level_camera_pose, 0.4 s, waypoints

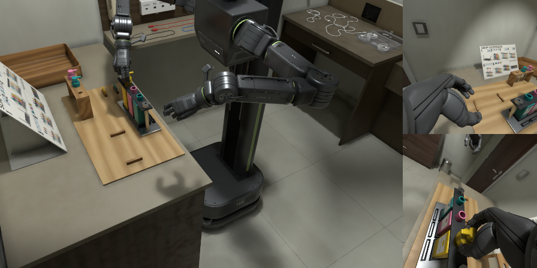R -267 726 1147, 0 100 0, 2 0 -100, 26, tips 13 18 105, 20 57 105, 5 57 105, -8 36 47, -18 35 43. L -56 638 837, -34 76 56, 85 0 52, 36, tips 12 -15 104, 20 -63 106, 5 -63 106, -9 -34 56, -18 -33 50. Base. Camera 1698, 3 66 75, 100 -4 0
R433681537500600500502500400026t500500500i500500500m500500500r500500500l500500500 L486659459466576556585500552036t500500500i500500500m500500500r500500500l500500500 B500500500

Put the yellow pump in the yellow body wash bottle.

R433684537500600500502500400011t501519495i498490498m499492498 Lt500501501m500499500
